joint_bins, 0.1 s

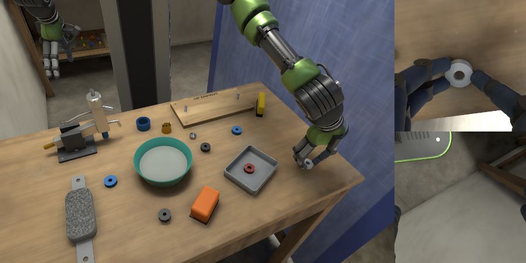R joints 0 -42 122 0 -110 0, 156 -220 106, 18 0 -98, 98 0 18, 126, tips 0 -75 146, 12 74 147, -12 74 147. L joints 30 22 50 -42 -62 -95, 493 535 35, 0 0 -100, -13 99 0, 20, tips 0 19 145, 12 -18 146, -12 -17 146. Torso joints 816. Camera 923 180 563, -71 6 -70, 3 100 6

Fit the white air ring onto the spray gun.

128 128 128 128 128 128 255 128 128 128 128 128 128 128 128 128 128 122 150 133 118 114 11 128 128 128 128 128 128 128 128 128 128
